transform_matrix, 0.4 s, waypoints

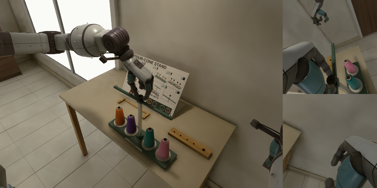R 776 -497 242, -1 -1 -100, 100 0 -1, 20, tips 24 30 133, 25 87 135, 9 54 93. L 577 -8 309, 1 0 -100, -48 88 0, 10, tips 19 -38 153, 25 -80 155, 9 -55 87. Base. Camera 204 -492 789, 49 62 -61, 79 -61 1
right matrix: -0.004 1.000 -0.007 0.776 1.000 0.004 -0.006 -0.497 -0.006 -0.007 -1.000 0.242; gripper: 0.020; thumb: 0.024 0.030 0.133; index: 0.025 0.087 0.135; middle: 0.009 0.054 0.093
left matrix: -0.877 -0.480 0.008 0.577 -0.480 0.877 0.003 -0.008 -0.009 -0.001 -1.000 0.309; gripper: 0.010; thumb: 0.019 -0.038 0.153; index: 0.025 -0.080 0.155; middle: 0.009 -0.055 0.087
base: 0.000 0.000 0.000

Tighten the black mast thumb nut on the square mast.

right gripper: 0.021; thumb: 0.024 0.029 0.133; middle: 0.009 0.054 0.092
left matrix: -0.878 -0.479 0.008 0.577 -0.479 0.878 0.004 -0.008 -0.009 -0.001 -1.000 0.309; gripper: 0.000; thumb: 0.011 -0.054 0.151; index: 0.034 -0.065 0.152
